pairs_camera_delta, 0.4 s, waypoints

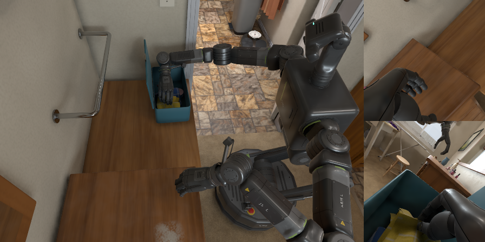R -63 -100 1257, 2 86 51, 13 50 -86, 0, tips 14 39 125, 19 53 126, 4 51 126, -12 44 120, -28 49 109. L 39 220 817, -3 60 80, 99 13 -5, 50, tips 15 -14 124, 21 -79 125, 4 -80 125, -13 -80 121, -27 -81 110. Base. Camera 1021, 3 -60 -80

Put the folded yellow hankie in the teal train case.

R: position x=+0 y=+1 z=+5 rotation rx=+0.9 ry=+0.0 rz=+0.1 thumb thumb_x=+4 thumb_y=+29 thumb_z=-13 index index_x=+0 index_y=-16 index_z=-7 middle middle_x=+1 middle_y=-10 middle_z=-5 little little_x=+0 little_y=+0 little_z=+0 | L: position x=+0 y=+0 z=+0 rotation rx=+0.0 ry=-0.1 rz=-0.1 thumb thumb_x=+0 thumb_y=+0 thumb_z=+0 index index_x=+0 index_y=+0 index_z=+0 middle middle_x=+0 middle_y=+0 middle_z=+0 ring ring_x=+0 ring_y=+0 ring_z=+0 little little_x=+0 little_y=+0 little_z=+0 | base forward=+0 left=+0 turn_left=+0.0
